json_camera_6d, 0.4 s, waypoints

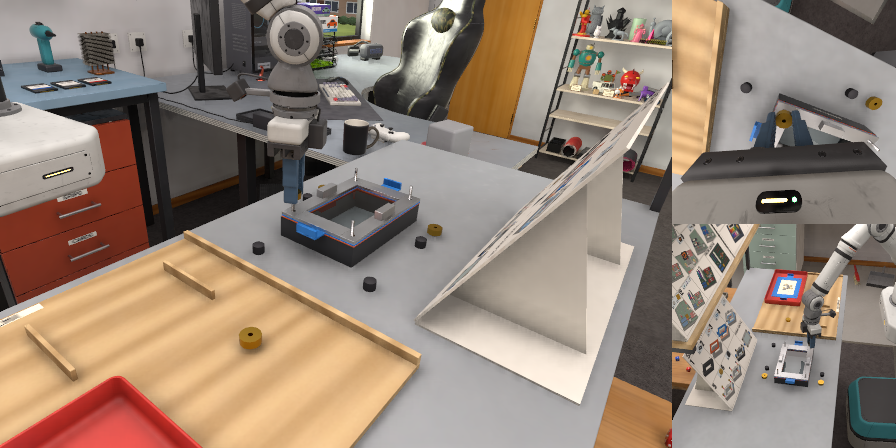R -65 -51 701, -6 88 48, 19 -46 87, 22. Base. Camera 369, 6 -88 -47
{"arm": {"position": [-0.065, -0.051, 0.701], "rotation": [-0.981, -0.139, 0.136, 0.185, -0.459, 0.869], "gripper": 0.022}, "base": [0.000, 0.000, 0.000]}

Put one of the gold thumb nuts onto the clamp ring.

{"arm": {"position": [-0.066, -0.041, 0.706], "rotation": [-0.981, -0.138, 0.137, 0.185, -0.459, 0.869], "gripper": 0.013}, "base": [0.000, 0.000, 0.000]}
